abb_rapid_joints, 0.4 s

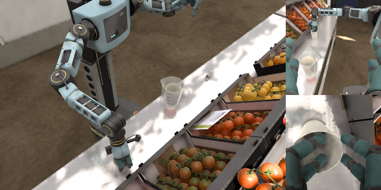R joints 64 65 -62 65 -110 76 -149, 557 -547 97, 23 -15 -96, 81 -52 27, 21, tips 18 -18 131, 19 19 132, -19 18 131, -19 -19 131. L joints 44 55 -6 98 -39 92 -134, 412 212 431, -11 -98 -18, -99 10 5, 112, tips 19 66 131, 19 -66 131, -19 -66 131, -19 66 131. Torso joints 742. Camera 809 -788 907, -37 56 -75, 84 55 0
T_ROB_R: MoveAbsJ [64.2,64.6,-62.2,64.6,-109.6,75.5,-148.6], vmax, fine, tool0;
T_ROB_R: g_MoveTo 20.6;
T_ROB_R: Set_thumb [18.4,-18.2,131.2];
T_ROB_R: Set_index [18.6,18.6,131.5];
T_ROB_R: Set_middle [-18.6,18.1,130.9];
T_ROB_R: Set_ring [-18.6,-18.5,131.0];
T_ROB_L: MoveAbsJ [43.7,54.7,-5.9,98.0,-38.8,91.8,-134.2], vmax, fine, tool0;
T_ROB_L: g_MoveTo 111.7;
T_ROB_L: Set_thumb [18.6,66.1,131.0];
T_ROB_L: Set_index [18.6,-66.1,131.0];
T_ROB_L: Set_middle [-18.6,-66.1,131.0];
T_ROB_L: Set_ring [-18.6,66.1,131.0];
Set_torso [742.5];

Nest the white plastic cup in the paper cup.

T_ROB_R: MoveAbsJ [64.1,64.6,-62.2,64.7,-109.6,75.5,-148.6], vmax, fine, tool0;
T_ROB_R: g_MoveTo 12.6;
T_ROB_R: Set_thumb [18.4,-12.2,130.2];
T_ROB_R: Set_index [18.6,15.6,131.5];
T_ROB_R: Set_middle [-18.6,15.1,130.9];
T_ROB_R: Set_ring [-18.6,-13.6,129.0];
